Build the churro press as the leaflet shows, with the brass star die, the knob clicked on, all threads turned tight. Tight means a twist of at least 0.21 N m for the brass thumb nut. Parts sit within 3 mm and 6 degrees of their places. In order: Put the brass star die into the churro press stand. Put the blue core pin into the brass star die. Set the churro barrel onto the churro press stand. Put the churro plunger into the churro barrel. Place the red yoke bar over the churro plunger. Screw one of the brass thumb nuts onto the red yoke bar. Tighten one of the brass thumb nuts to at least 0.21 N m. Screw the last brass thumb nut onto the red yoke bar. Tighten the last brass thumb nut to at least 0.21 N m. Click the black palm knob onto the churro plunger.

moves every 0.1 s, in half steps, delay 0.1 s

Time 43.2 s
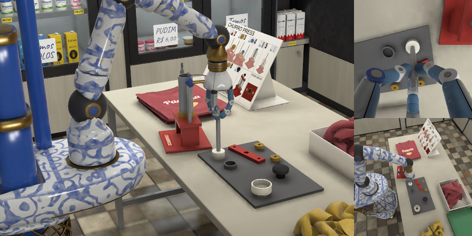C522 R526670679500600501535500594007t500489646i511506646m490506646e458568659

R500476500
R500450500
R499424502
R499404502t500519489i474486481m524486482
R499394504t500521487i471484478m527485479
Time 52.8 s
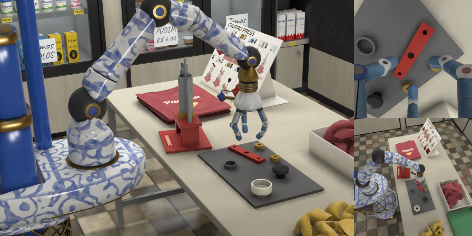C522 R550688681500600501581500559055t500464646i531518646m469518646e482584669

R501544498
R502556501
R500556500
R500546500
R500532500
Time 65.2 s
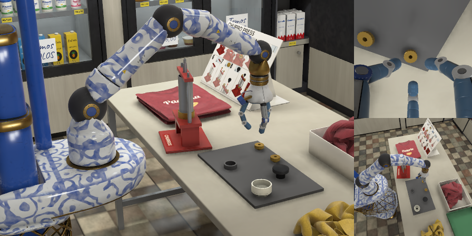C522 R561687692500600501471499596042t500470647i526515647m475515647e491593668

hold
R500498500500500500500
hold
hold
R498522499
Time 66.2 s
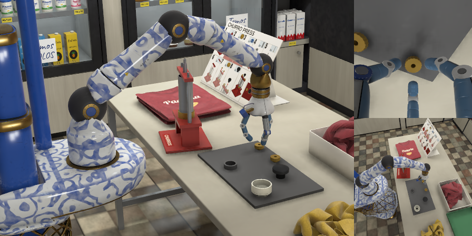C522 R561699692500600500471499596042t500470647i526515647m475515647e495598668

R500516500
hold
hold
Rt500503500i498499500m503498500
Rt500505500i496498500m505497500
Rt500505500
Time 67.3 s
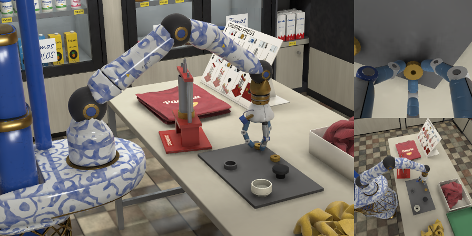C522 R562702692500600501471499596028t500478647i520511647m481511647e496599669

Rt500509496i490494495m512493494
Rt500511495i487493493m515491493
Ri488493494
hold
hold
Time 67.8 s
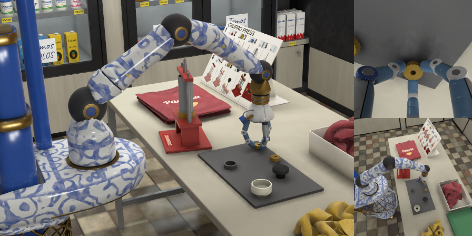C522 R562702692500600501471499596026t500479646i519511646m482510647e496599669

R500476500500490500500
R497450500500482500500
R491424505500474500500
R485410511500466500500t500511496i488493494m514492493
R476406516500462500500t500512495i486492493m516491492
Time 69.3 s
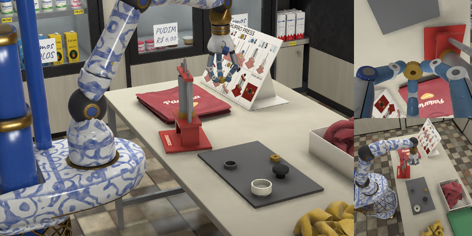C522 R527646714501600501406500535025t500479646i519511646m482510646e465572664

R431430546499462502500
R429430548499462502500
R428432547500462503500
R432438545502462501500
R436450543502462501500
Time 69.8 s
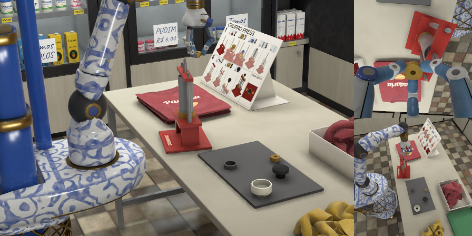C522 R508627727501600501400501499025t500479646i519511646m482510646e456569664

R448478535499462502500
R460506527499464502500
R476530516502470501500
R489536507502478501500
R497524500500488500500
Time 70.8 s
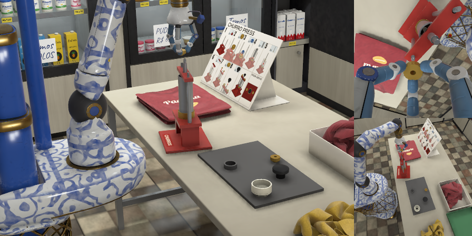C522 R499630733500600500405500468025t500479646i519511646m483510647e454568665

R503520497
R503522497
R501520498
R500518500
R500516500
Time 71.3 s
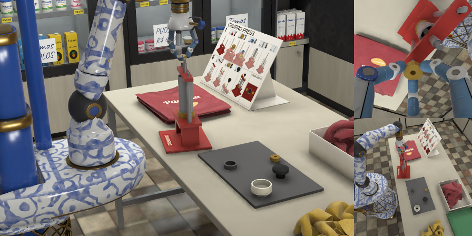C522 R499636732500600500405500468025t500479646i519511646m483510647e455569665

R500510500
hold
hold
R500508500
R500514500500506500500
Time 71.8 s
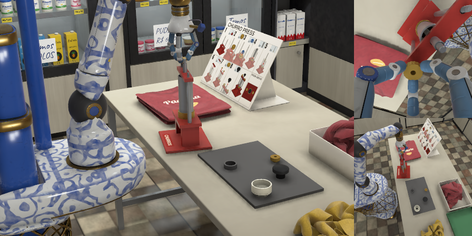C522 R499638732500600501405500468025t500479646i519511646m483510646e455569665

R500514500500544500500
R500514500499584502500
R500512500499604502500m515489492
R500512500499608502500
R500512500499608502500
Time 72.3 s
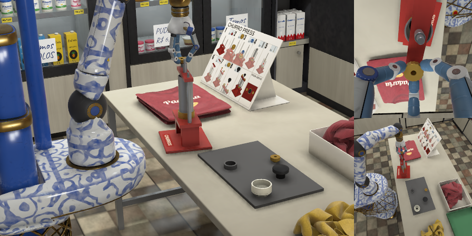C522 R499638732500600501408500539025t500479646i520510646m484511646e453568666

R502512501499608502500
R502512501499610502500
R502512501499610502500t500514494i481492491m514488493
R500502500500608500500
R498498499500606500500i483490491m517488491
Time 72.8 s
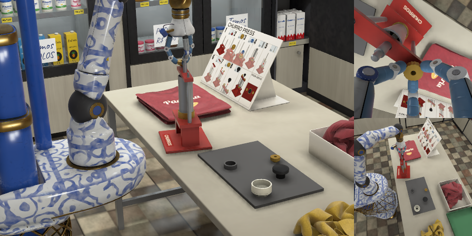C522 R499640733500600500486500599025t500480646i518512646m482510647e452568668

R501498498500606500500
R501498498500606500500
R500498500500608500500
R500500500500608500500i485489492m519490490
R500500500500606500500
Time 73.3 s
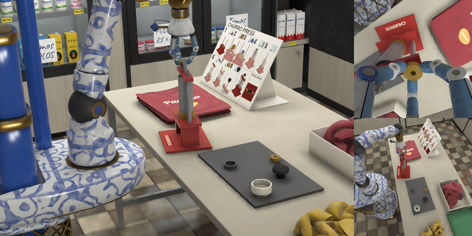C522 R499640733500600500576500565025t500479646i518511646m482509647e450568669

R501500498500608500500
R501498498500608500500
R500498500500606500500
R500500500501606498500
R500500500501606498500
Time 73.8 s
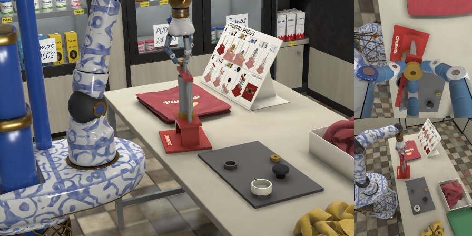C522 R499640733500600500595500470025t500479646i518511646m482510647e449568670

R501498498500608500500
R501498498500608500500
R500500500500608500500
R500500500500606500500
R501500498500608500500
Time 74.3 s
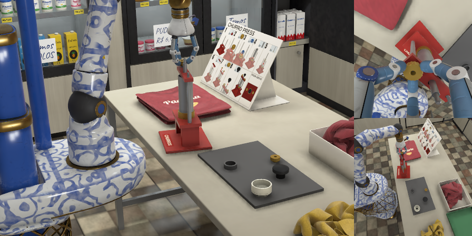C522 R499640733499600501524501403025t500479646i518511646m482510647e447568671

R501500498500602500500
R501498498500582500500
R501498498498562499500
R501500498498552499500
R501500498500546500500e485500511
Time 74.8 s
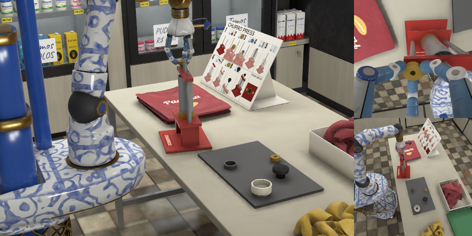C522 R499640733500600500453500412025t500479646i518511646m482510647e446568672

R501500498500534500500e479500516
R501498498498516499500i486489492
R501498498
hold
hold
R500500500
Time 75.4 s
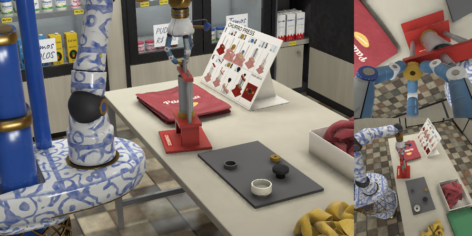C522 R499640733500600500440500420025t500479646i518511646m482510647e444568675

hold
R500500500500470500500
R500498500500428500500
R500498500500402500500
R500498500500392500500
R500500500500392500500
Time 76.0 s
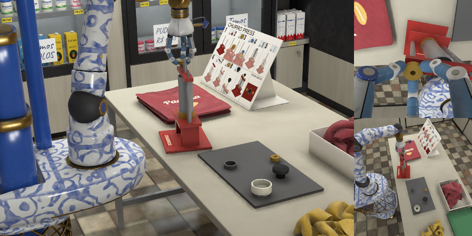C522 R499640733500600500501500400025t500479646i518510646m482510647e445568674

R500500500500394500500
R500500500502394501500
R500498500502394501500
R500498500500394500500
R500500500500394500500
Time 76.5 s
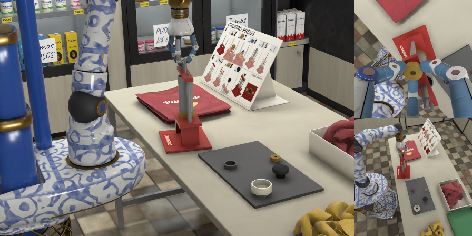C522 R499640733500600501585501448025t500479646i518510646m482510647e447568672

R500500500500392500500
R500498500500394500500
R500498500500394500500
R500500500500392500500
R500500500500392500500
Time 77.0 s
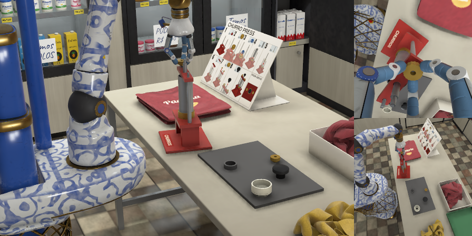C522 R499640733500600501589500545025t500479646i518510646m482510647e448568670

R500498500500394500500
R500498500500392500500
R500500500500392500500
R500500500500394500500
R500500500500394500500e499502502
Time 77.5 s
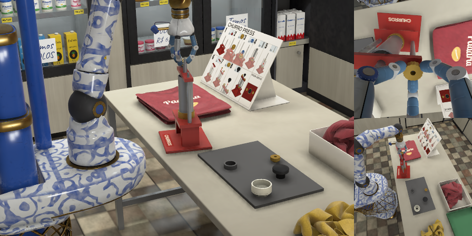C522 R499640733500600501509499600025t500479646i518510646m482510647e450568669

R500498500500392500500
R500498500498392499500
R500500500500394500500
R499500502500392500500
R500498500501392498500
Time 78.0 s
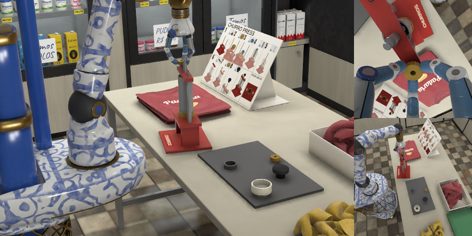C522 R499640733500600500420499560025t500479646i518510646m482510647e451568669

R500498500501392498500
R500500500500394500500
R500500500500394500500
R501498498500420500500
R501498498500464500500
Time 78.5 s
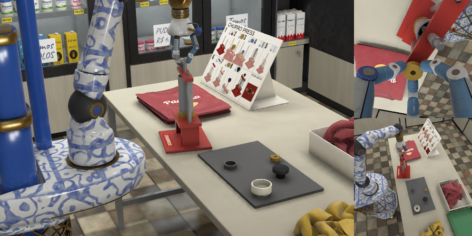C522 R499640733500600501404500472025t500479646i519510646m483510647e453568668

hold
hold
R498502499
R498506499500508500500
R500504500500544500500
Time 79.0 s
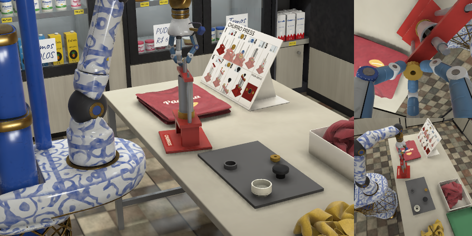C522 R499640733500600501405500470025t500479646i519510646m483510647e453568668

R500500500500586500500
R500502500500604500500
R500502500500606500500
R500500500500608500500
R500500500500608500500
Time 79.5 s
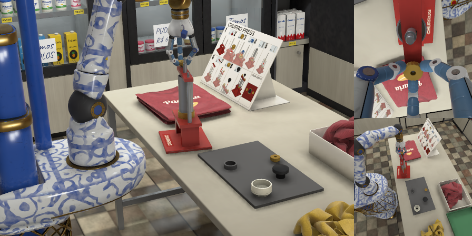C522 R499640733500600501418500558025t500479646i519510646m483510647e451568669

R500502500500606500500
R500500500502606501500t499514493i485491492m517488490
R500500500502606501500
R500502500500608500500
R500500500500608500500
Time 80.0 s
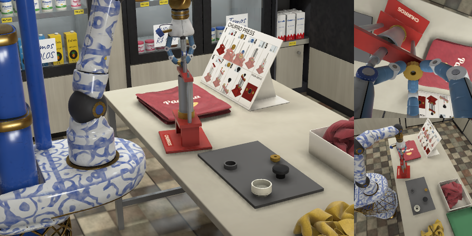C522 R499640733500600501505499600025t500479646i519510646m483510647e449568670

R500500500500606500500
R500500500500606500500
R500500500502606501500
R500500500502606501500
R499500502500608500500
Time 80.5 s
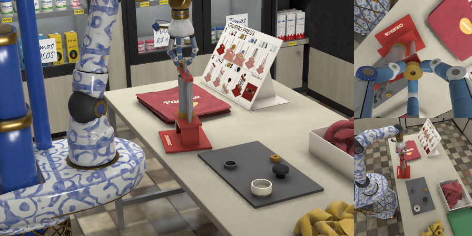C522 R499640733500600501587500549025t500479646i519510646m482510647e448568671

R499500502500608500500
R500500500500606500500
R500500500500606500500
R500500500500606500500
R500500500500606500500
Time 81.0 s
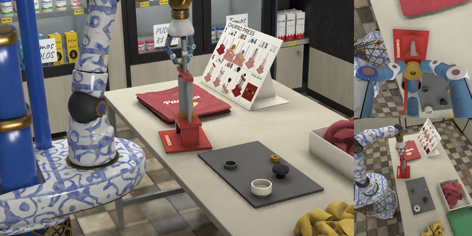C522 R499640733499600501588501452025t500479646i518510646m482510647e447568672

R502500501500606500500
R502500501501606498500
R500500500500606497500
R500500500500606500500
R502500501500608500500
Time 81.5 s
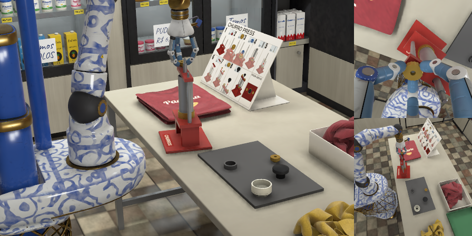C522 R499640733500600501506501400025t500479646i518510646m482510647e445568673

R502500501500608500500t499515494i486491493m518488489
R502500501500600500500
R500498500500562500500
hold
R501500498
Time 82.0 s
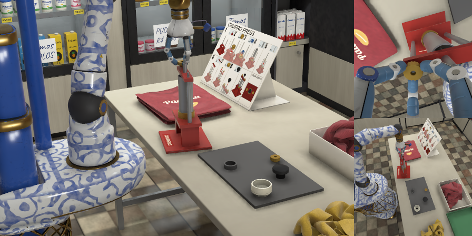C522 R499640733500600501442500419025t500479646i519510646m483510647e444568674

R501500498500500500500
Rt499511495i489493495m514490492
R501498498t500504499i496498499m505497498
R501496498t500499500i501500500m499500500
R503490500t500499500i501501500m499501500
R503486500500492500500t500498500i502501500m499501500
R500490500500456500500t500498499i502501499m499501499
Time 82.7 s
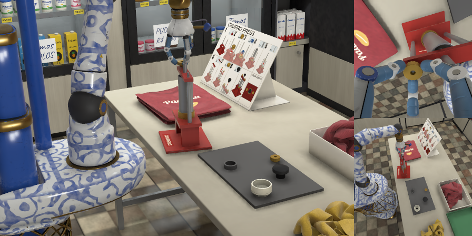C522 R499639733500600501442501418030t500478647i520511646m480512648e444568674

R500496500500416500500t500497500i503502500m498501499e499500502
R500498500500396500500t500497500i502501500m497502499
R500500500500392500500
R501500498500394500500
R500500500500394500500t500499500i501501500
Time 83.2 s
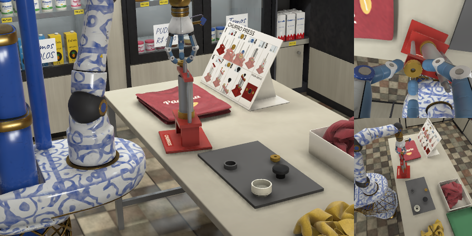C522 R499638733500600501521501402036t500474646i522513646m477513647e445568673

R500500500500392500500
R500500500500392500500
R500500500500394500500
R498498499500394500500
R500498500500394500500
